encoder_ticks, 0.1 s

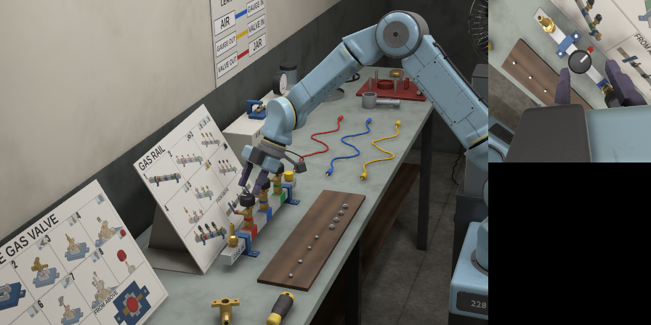R joints 112 40 23 97 12 37 -89, 79 -584 151, 41 -28 -87, -56 -83 0, 49. Torso joints 530. Base. Camera 1588 69 925, -84 -38 -39, -39 92 -5
3320,2498,2307,3157,2187,2474,1040,49,530,0,0,2048

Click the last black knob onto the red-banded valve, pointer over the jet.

3325,2496,2314,3177,2197,2455,1037,49,530,0,0,2048
